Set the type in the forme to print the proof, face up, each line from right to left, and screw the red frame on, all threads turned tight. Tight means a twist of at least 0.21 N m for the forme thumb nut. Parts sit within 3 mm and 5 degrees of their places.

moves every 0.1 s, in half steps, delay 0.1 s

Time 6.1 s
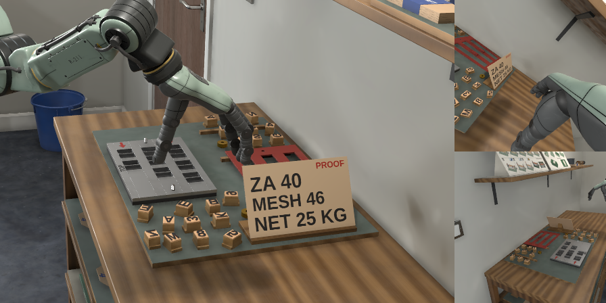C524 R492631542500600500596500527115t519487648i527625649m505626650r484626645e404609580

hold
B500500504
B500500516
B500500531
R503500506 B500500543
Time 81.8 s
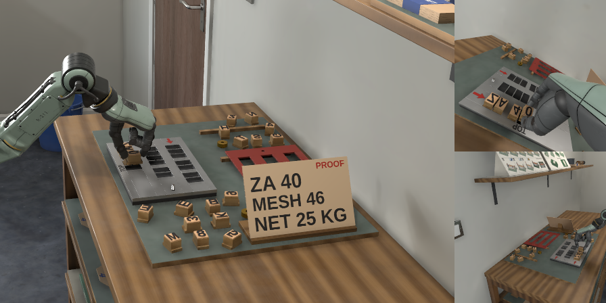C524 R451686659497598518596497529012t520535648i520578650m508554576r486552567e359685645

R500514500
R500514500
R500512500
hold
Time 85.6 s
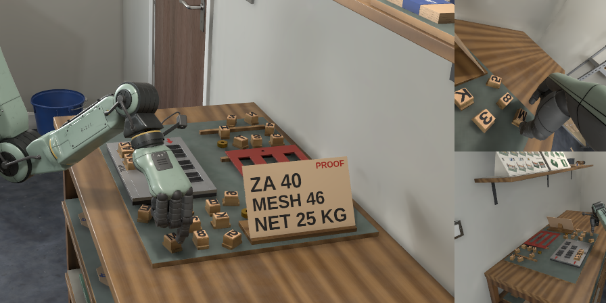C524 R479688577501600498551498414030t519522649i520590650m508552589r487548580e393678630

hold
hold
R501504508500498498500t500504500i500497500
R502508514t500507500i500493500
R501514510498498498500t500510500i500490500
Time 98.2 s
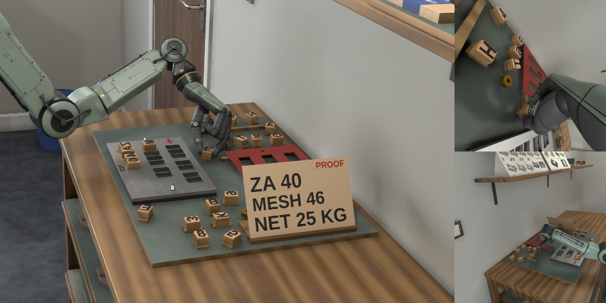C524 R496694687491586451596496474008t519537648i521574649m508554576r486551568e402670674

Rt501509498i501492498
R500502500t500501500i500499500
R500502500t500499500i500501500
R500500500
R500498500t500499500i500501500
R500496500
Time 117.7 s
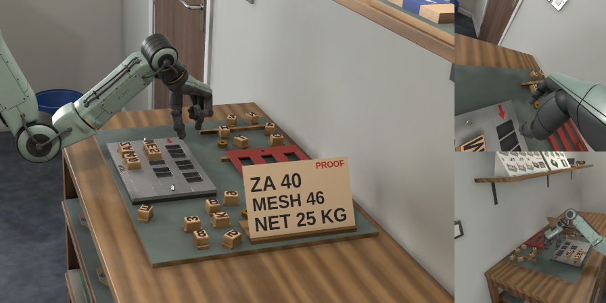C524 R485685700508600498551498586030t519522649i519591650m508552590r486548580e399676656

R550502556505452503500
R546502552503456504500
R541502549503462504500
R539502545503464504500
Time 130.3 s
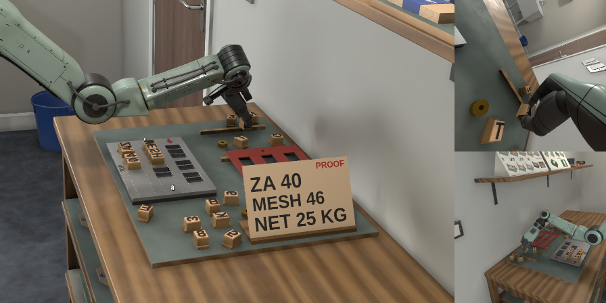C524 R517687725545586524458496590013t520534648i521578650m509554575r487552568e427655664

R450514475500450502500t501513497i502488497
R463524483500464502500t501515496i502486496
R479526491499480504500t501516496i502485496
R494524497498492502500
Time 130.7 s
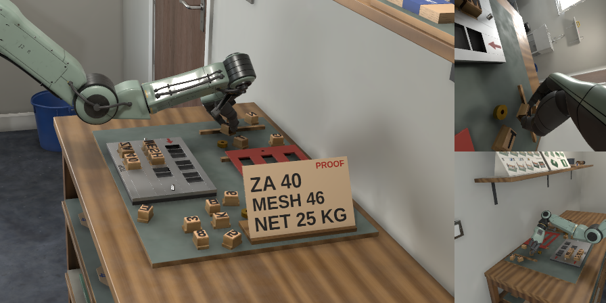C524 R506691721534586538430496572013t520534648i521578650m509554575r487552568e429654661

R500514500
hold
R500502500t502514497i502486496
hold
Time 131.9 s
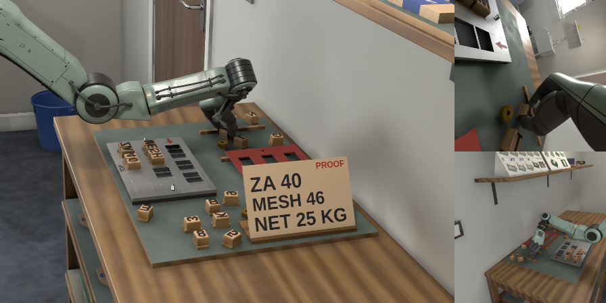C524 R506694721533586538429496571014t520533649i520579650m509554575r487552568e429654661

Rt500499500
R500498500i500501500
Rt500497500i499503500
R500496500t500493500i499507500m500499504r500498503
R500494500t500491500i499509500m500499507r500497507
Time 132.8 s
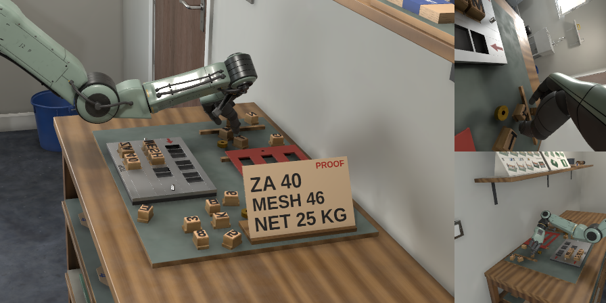C524 R506690721534587537431496572029t520523649i519590650m508553585r487549577e430654661

R497488505495546507500
R499496506495560509500m500500502r500500501
R499500506497566508500
R499500506497566508500
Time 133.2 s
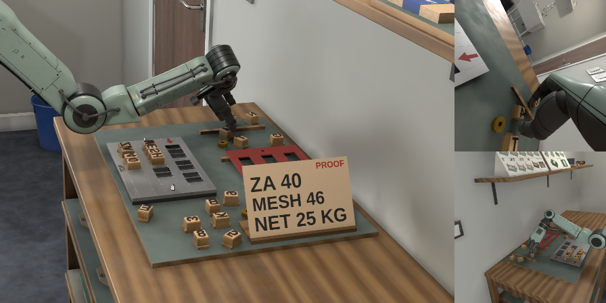C524 R506688721539590520463496593030t520522649i519591650m508552589r487549579e422661662

R499498506497568510500
R501498504499568510500
R503500504501566510500
R503500504501566510500
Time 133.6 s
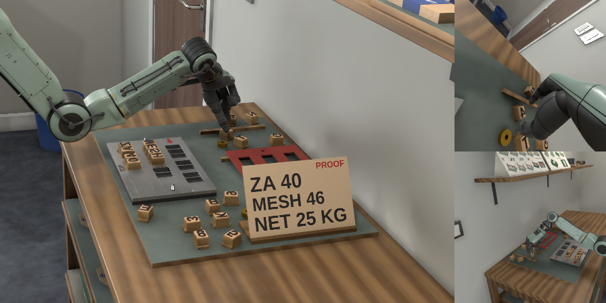C524 R506688721536593499514496599030t520522649i519591650m508552589r487549579e412667664

R503500504503568510500
R503500504505568509500
R503500504505568509500
R503500504505568507500
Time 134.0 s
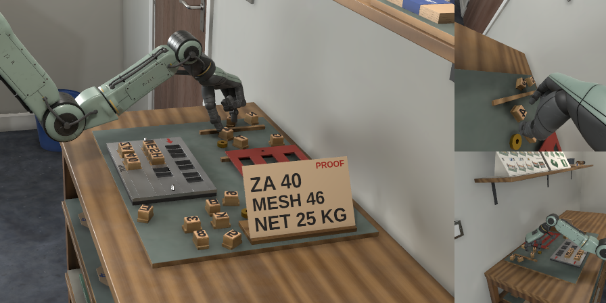C524 R506688721524596486561496579030t520522649i519591650m508552589r487549579e408669668

R502500502507566507500
R504500499509566507500
R504498499509568505500
R502500500508568503500
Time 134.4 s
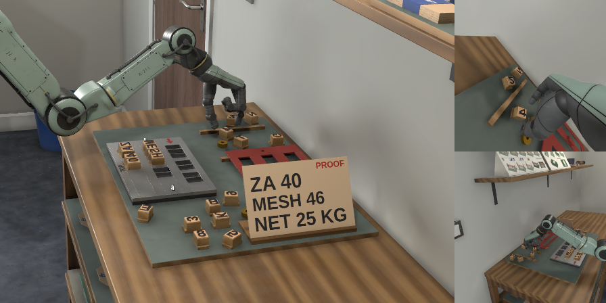C524 R507688721511598484592496538030t520522649i519591650m508552589r487549579e407668674

R502500500508568503500
R502500500510568501500
R502500500510568501500
R500500498510566499500
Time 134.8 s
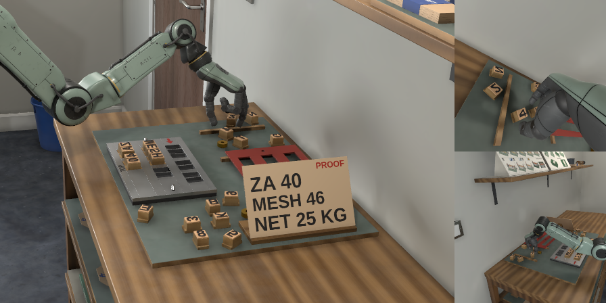C524 R507688721502599489599496487030t520522649i519591650m508552589r487549579e409664680

R500500500510566497500
R500502500508564497500
R500500500506556497500
R500500498505544495500
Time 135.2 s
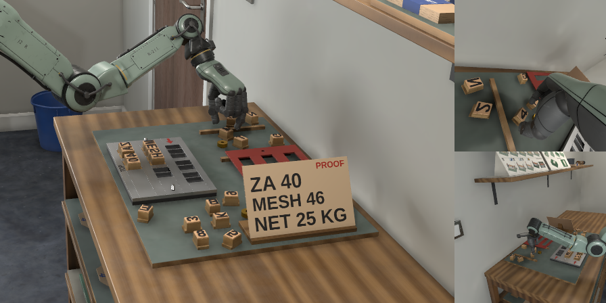C524 R507688721501600496581497441030t520522649i519591650m508552589r487549579e413658687

R500502498504528497500
R500504498502514500500
R500502500500506500500
hold
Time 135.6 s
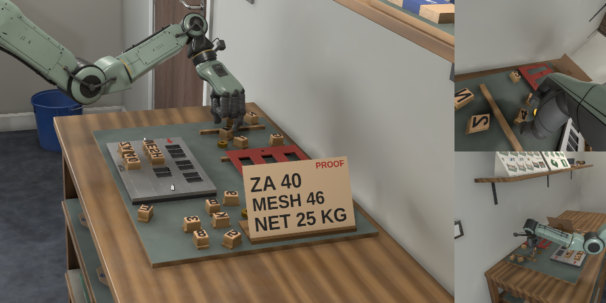C524 R507688721502600498568497427030t520522649i519591650m508552589r487549579e416654690

hold
R500500500500500500500
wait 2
R500512502500498500500t500504500i500495500
R503524504502496500500t500507500i501492500
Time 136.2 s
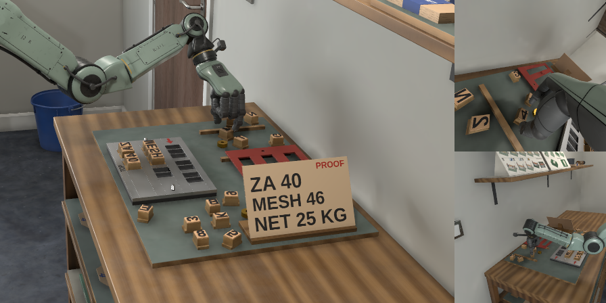C524 R507689721502600498568497427030t520522649i519590650m508552589r487549579e416653691

R501524504502496500500t500510500i501489500
R500518502t500510500i501493500
R500510500t500503500i500494500
Rt500503500
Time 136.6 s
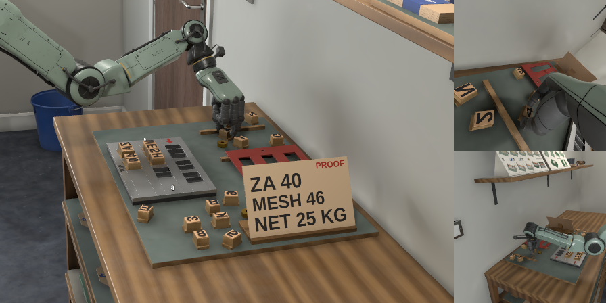C524 R507693722502600499569498428014t520533649i521580651m508552589r487549579e415655690

Rt500505499i501491498m500500499r500500499
R500502500t501513496i502485495m500500496r500500496
Rt501514496
R500500500t501511497i502489497m500500496r500500496
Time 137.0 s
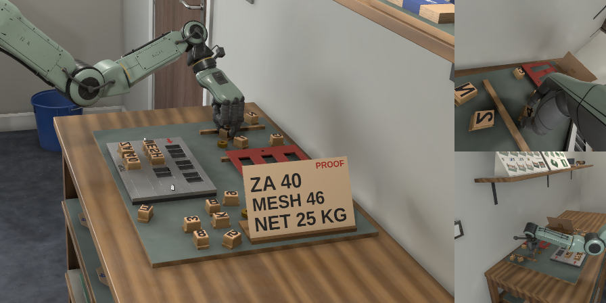C524 R507694722502600499569498428013t520533648i521577650m508552587r487549577e415655690

R500498500t501513497i502488497m500500496r500500497
R500486500t501514496i502486496m500500496r500500497
R500470498t502515496i502485496m500500496r500501497
R495458491500496498500i502486496m500500496r500501497
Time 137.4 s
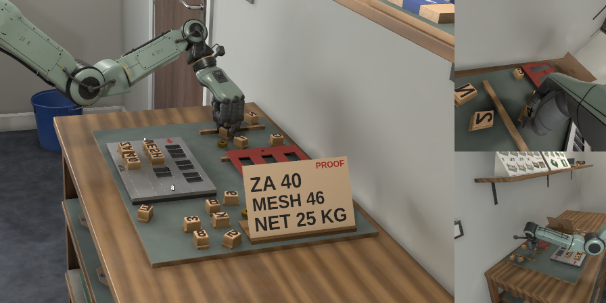C524 R507692722502600499569498428012t519534648i521577650m508553582r487549573e415655690

R487456480500490500500t501514497m500500496r500501497
R477468463500482500500
R470484448498474500500t501513497i502487497m500501497r500501497
R465492440498470500500t501512497
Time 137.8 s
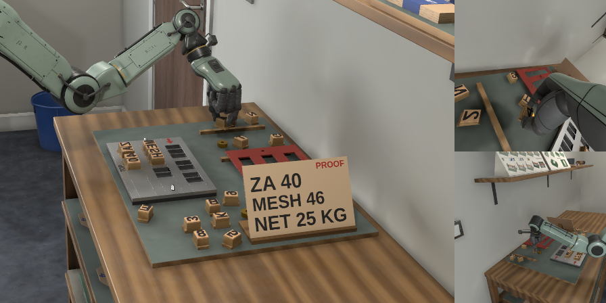C524 R503684716503600499576497436012t519534648i521577650m508553578r487550570e413659687

R460494433500468500500t501511497i501489497r500501498
R456498427500466502500t501509498i501490498
R453498422500462502500t501508498i501491498
R448496414500458500500i501492498
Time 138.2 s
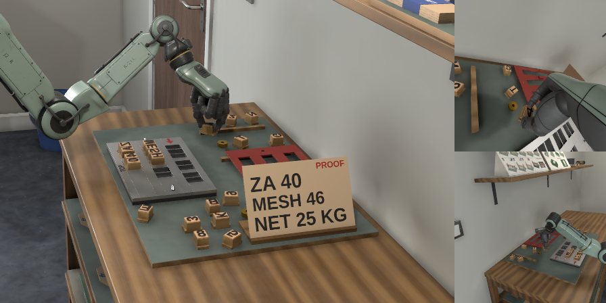C524 R494683701503600500590497457013t519533648i520577650m508554576r487551567e402670674

R445496407498454500500t501507499i501493498
R442496405498452500500t501506499i501494498
R442496403500452500500m500500501r500500501
R445496407500454502500t501508498i501493498
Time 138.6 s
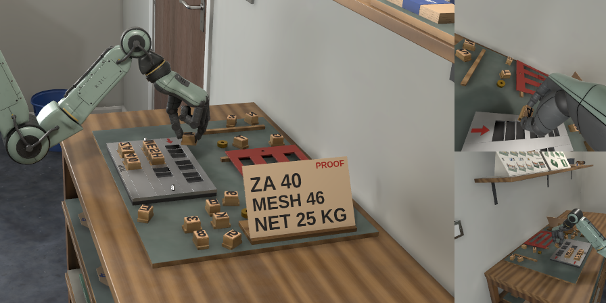C524 R482682680504600500600496492014t520533649i521577650m508554576r487551567e389680658

R447496412498458502500t501510498i501491498
R455498425498464500500t501512497i501489497
R465502440500472502500t501512497i502488497m500501499
R479508463500482502500r500500499
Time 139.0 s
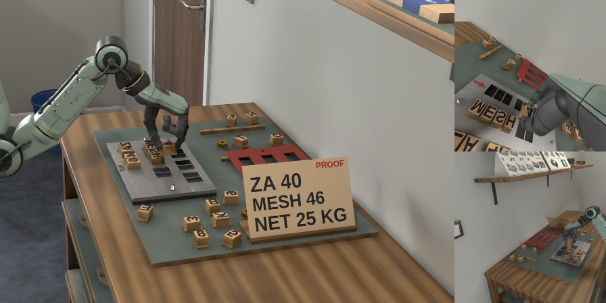C524 R471681662504600501597496522013t520534648i520578650m508553577r487551568e378683647

R491512481498490502500
R497510492t501511497i502489497
R500506498
R500502500500500500500
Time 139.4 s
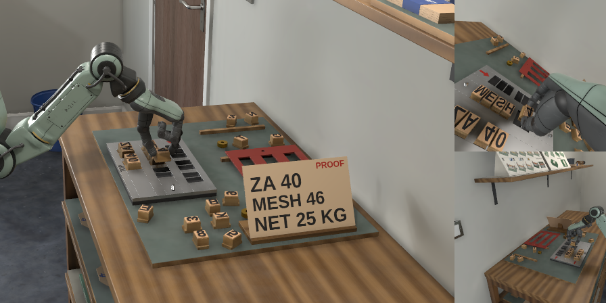C524 R468683658503600501596497529013t520534648i521578650m508554576r487551567e375684645

hold
hold
Rt501512497i501488497
hold
R500500500
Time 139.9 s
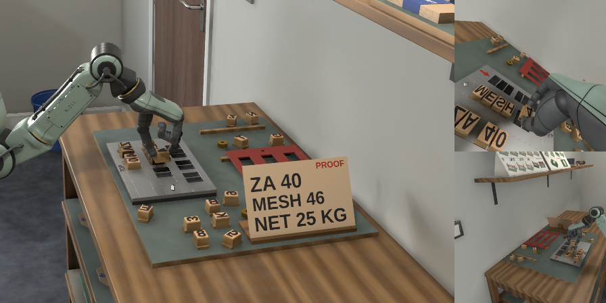C524 R468683658503600501596497529013t520534648i521578650m508554576r487551567e375684645

hold
hold
R498510500
R498518498
R498522498t501511497i502489497
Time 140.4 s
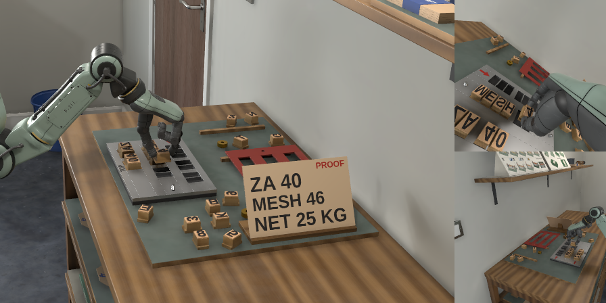C524 R468684658503600501596497529013t520534648i520578650m508554576r487551567e374684645

R500522500
R500520500
R500516500
R500512500t501512497i501487497
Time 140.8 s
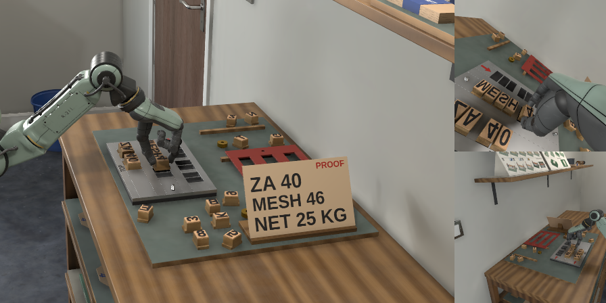C524 R468688658503600501596497529013t520534648i521578650m508554576r487551567e371685645

R500510500t501513497
hold
R500502500t501511498i502488497
Rt501510498i502489497
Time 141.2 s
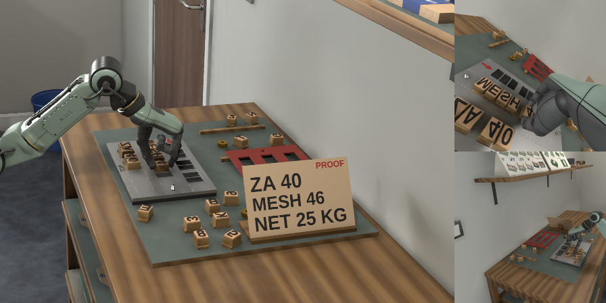C524 R468691658503600501596497529013t520534648i520577650m508554576r487551567e369685645

Rt501509498i502490497
Rt501507498i501493498
Rt500502500i500498500
R500502500t500501500i499500500
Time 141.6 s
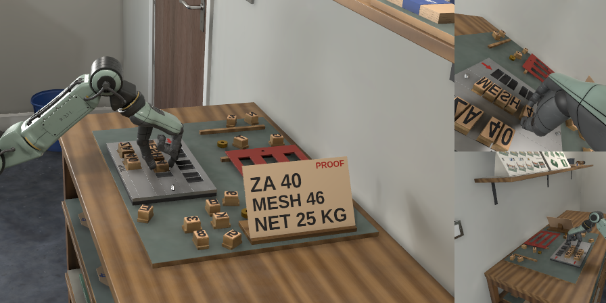C524 R468691658503600501596497529014t520533648i521577650m508554576r487551567e369685645

Rt500499500i500501500
R498500500i500501500
Rt500499500i500501500
R500498500t500497500i499503500
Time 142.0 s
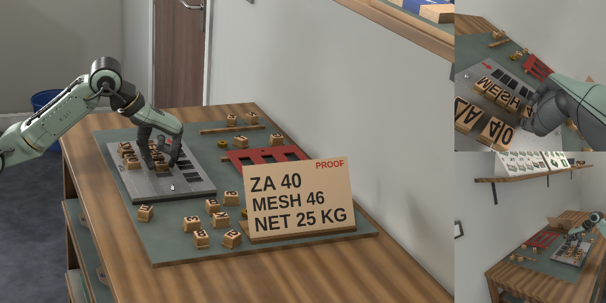C524 R468691658503600501596497529016t520532649i521580650m508554576r487551567e369685645

R500496500t500494500i499508499m500499504r500499504
R500494500t500491500i499509499m500498508r500499506
R500486500i500507500m500498509r500499507
R504476499m500499508r500499507
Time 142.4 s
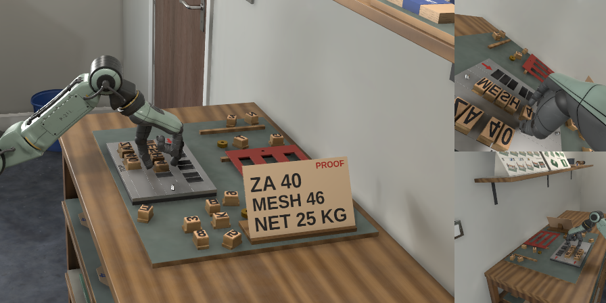C524 R468690658503600501596497529027t519525649i519588650m508553581r487550572e369685645

R515474490500502500500m500500506r500499506
R529476478500506500500r500499504
R555486462500510502500r500499502
R579496445500514500500
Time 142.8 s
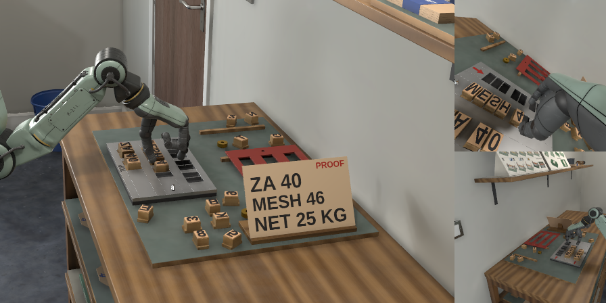C524 R473684655503600501597497526030t519522649i520590650m508552589r487549579e376684644

R594502434500516500500m500500501r500500501
R597504430500518500500
R598506432500518498500
R592506435500518498500
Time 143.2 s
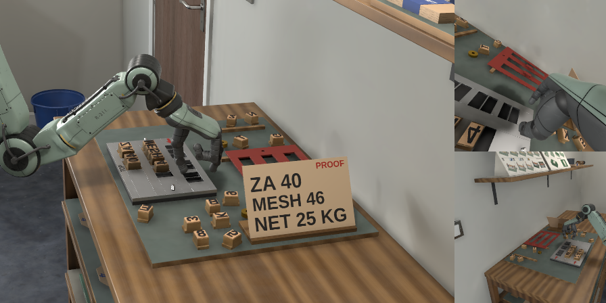C524 R493685640502600501599498514030t519522649i520590650m508552589r487549580e392679641

R575508445498514498500
R559510458498512498500
R537512475
R518512487
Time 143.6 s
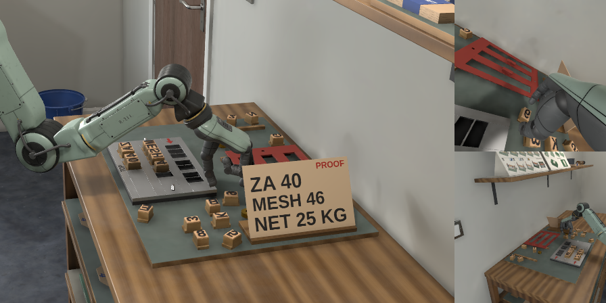C524 R508687629502600501600498504030t519522649i520590650m508552590r487549580e404674637

R505508495500502498500
R502504500500502498500
hold
R500500500
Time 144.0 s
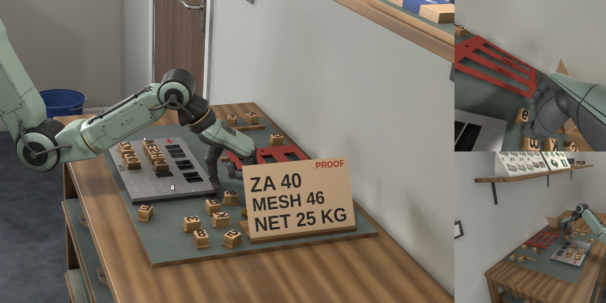C524 R510689628503600501600497503030t519522649i520590650m508552590r487549580e404673636

hold
hold
R498510500498498500500t500504500i500496500
R498522500t500507500i500493500
R498524500500498498500t500510500i500490500
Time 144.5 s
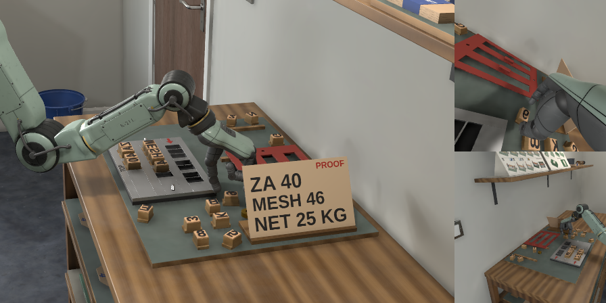C524 R510690628503600500600497504027t520524649i520588650m508552590r487549580e404674636

R500518500t500510500i500494500
R500512500500500500500t500503500i501494500
R500504500t500503500
Rt500503499i501493499r500500499
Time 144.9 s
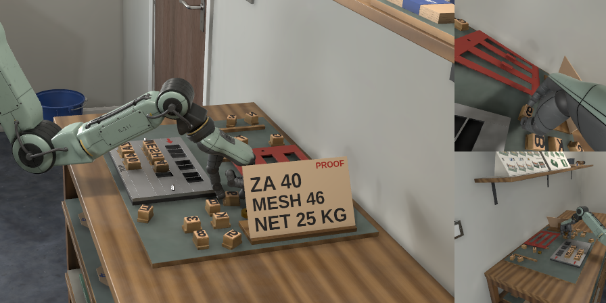C524 R510694628503600500600497504015t520532649i521580650m508552590r487549580e402675636

Rt501514496i502485495m500500497r500500497
Rt502521494i503479493m500499496r500500496
R500500500t502518495i502483495
R500498500m500500496r500500497
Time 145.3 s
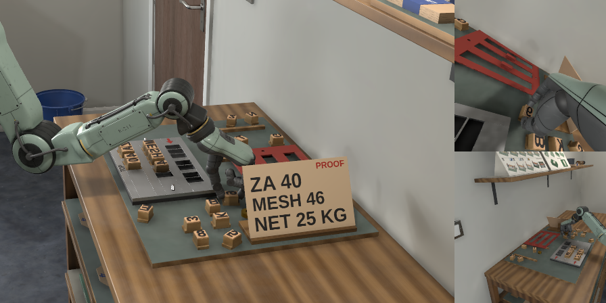C524 R510694628503600500600497504012t519534648i521577650m508552586r487549576e402675637

R500488500t502517496m500500496r500500497
R498474500t502516496i503485496m500500496r500500497
R493462505500498500500t501514496i502486496m500500496r500501497
R481456511500496500500t501513497i502487497m500500496r500501497
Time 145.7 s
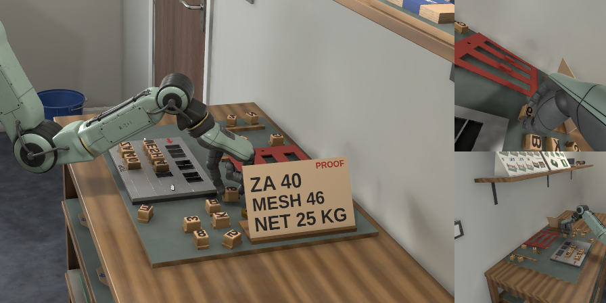C524 R509690628503600500600497504012t520534648i521577650m508552582r487549573e403674636

R455464526500492500500t501512497i501488497m500500496r500501497
R427476542500488502500t501511497i501489497m500501497r500501497
R409484555500484502500t501510498i501490497
R401488560500482502500t501509498i501491497m500502499r500501498
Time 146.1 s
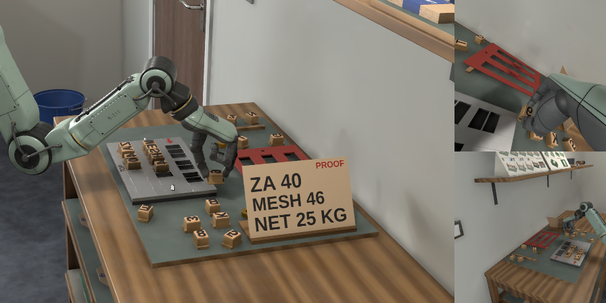C524 R498683635504600500599496511012t519534648i520578650m508552577r487550569e399676638

R403494558500482502500t501508498i501491498m500502499r500501499
R409496555500482502500t501510498m500501499
R423500545500484502500t502512497i502488497
R442504534500488502500
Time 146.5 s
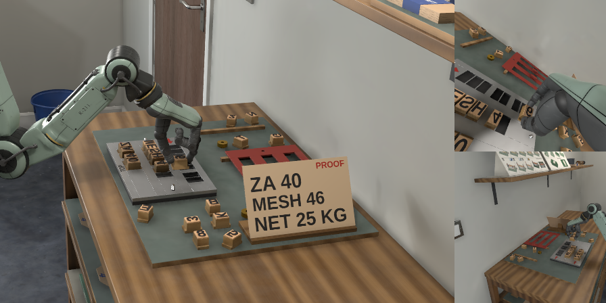C524 R477681647504600500597496524013t519534648i520578650m508554576r487551568e385682642

R465508523t502510497i502489497
R483510510502496502500t501510498
R495508505i501490498
R498504502t501512497i501489497
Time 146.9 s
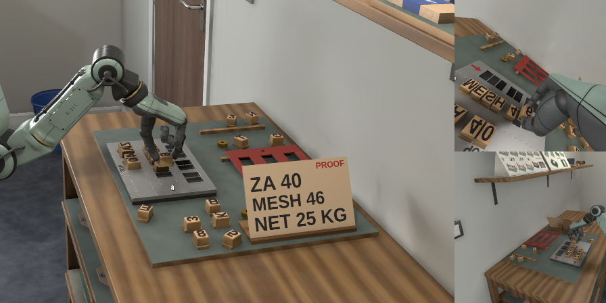C524 R471683652504600501596496529013t520533648i521577650m508554576r487551568e377683643

R498502500500500502500
Rt501510497i502490497
Rt501509498
hold
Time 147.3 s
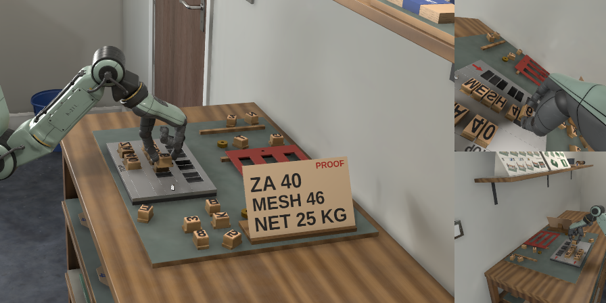C524 R470683652503600501596497529013t520534648i521578650m508554576r487551568e377683643

Rt501513497i501488497
Rt501515496i501487496
Ri502486496
hold
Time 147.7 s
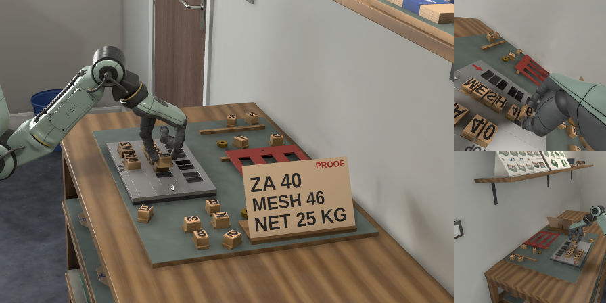C524 R470683652503600501596497529013t520534648i521577650m508554576r487551568e377683643

hold
R502508500
R502516500
R500522500
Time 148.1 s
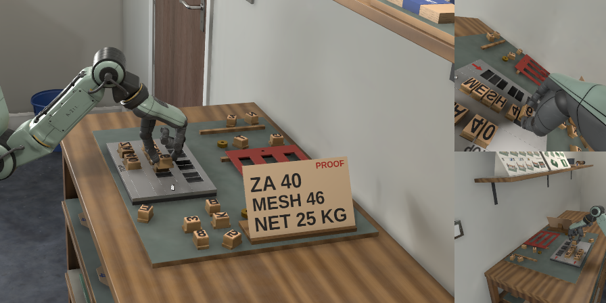C524 R471684652503600501596497529013t520534648i521577650m508554576r487551568e377684643

R498522500
R500518500
R500514500
R500512500
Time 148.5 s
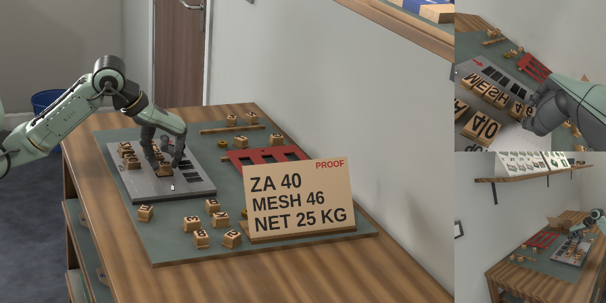C524 R470688652503600501596497529013t520534648i521577650m508554576r487551568e374684644

R500510500
R500508500500498500500
hold
hold
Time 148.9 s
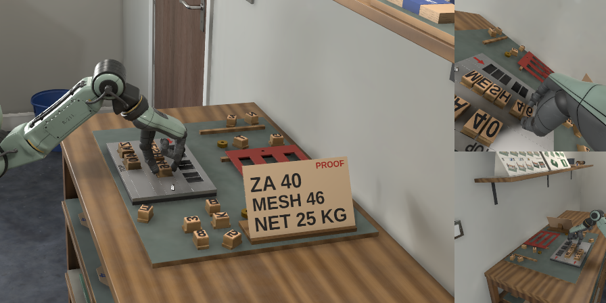C524 R470690652503600501595497530013t520534648i521577650m508554576r487551568e372684644

hold
hold
R500500500t501512497i501489497
R500502500t500504499i500496499
Rt500499500i500501500
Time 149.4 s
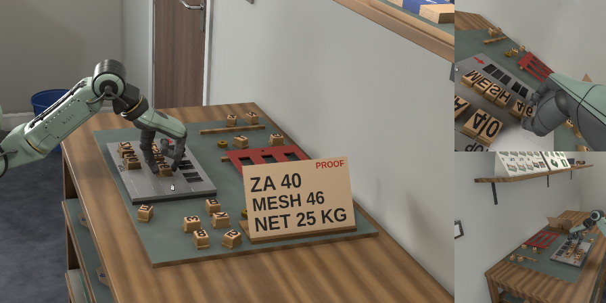C524 R470690652503600501595497530013t520533648i521577650m508554576r487551568e372684644

hold
R500498500t500499500i500501500
hold
R500496500t500497500i500503500
R500494500t500493500i499507500m500499504r500499503
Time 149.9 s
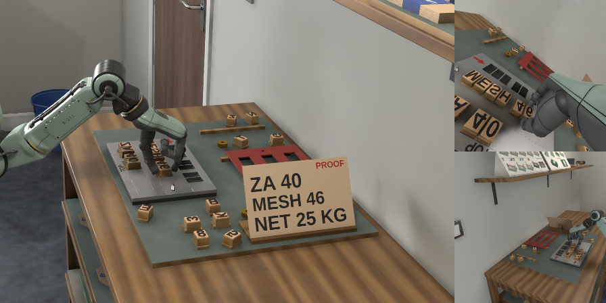C524 R470690652503600501595497530016t519531648i520579650m508554576r487551568e372684644

R500484500t500491500i499510500m500499507r500498507
R500476502500502500500m500500507r500497508
R506474513502506500500m500500507r500498507
R516476528504510501500m500500506r500499505
